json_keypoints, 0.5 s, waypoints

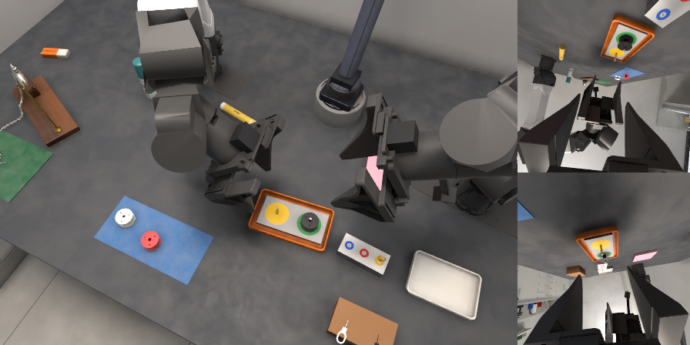R 287 -19 889, -16 69 -70, -98 -22 1, 75. L 237 99 948, 24 -82 -52, 95 30 -4, 75. Camera 502 131 1385, -42 -28 -86, -54 84 -1
{"right": {"points": [306.9, -101.6, 973.6, 333.4, -8.1, 888.6, 240.7, -29.0, 889.8]}, "left": {"points": [208.3, 196.9, 1011.0, 282.2, 113.0, 946.5, 191.8, 84.1, 950.5]}}

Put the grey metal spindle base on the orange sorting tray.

{"right": {"points": [309.6, -114.3, 993.9, 335.6, -21.1, 908.7, 243.5, -41.9, 910.1]}, "left": {"points": [208.5, 196.7, 1011.2, 282.4, 112.8, 946.7, 192.0, 83.9, 950.7]}}
